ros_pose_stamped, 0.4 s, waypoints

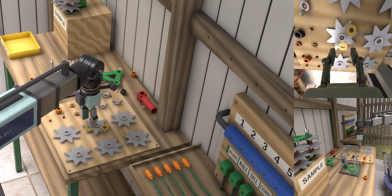R 352 -523 29, 0 0 -100, -99 -14 0, 43. Base. Camera -866 -1 1184, 67 -41 -62, -46 -88 10
pose: {position: {x: 0.3518, y: -0.5230, z: 0.0292}, orientation: {x: 0.755, y: -0.656, z: 0.000, w: 0.002}}
gripper: {position: 0.0425}
base: {forward: 0.0000, left: 0.0000, turn_left: 0.000}

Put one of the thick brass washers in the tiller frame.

pose: {position: {x: 0.3518, y: -0.5220, z: 0.0006}, orientation: {x: 0.754, y: -0.656, z: -0.001, w: 0.002}}
base: {forward: -0.0003, left: 0.0000, turn_left: 0.000}
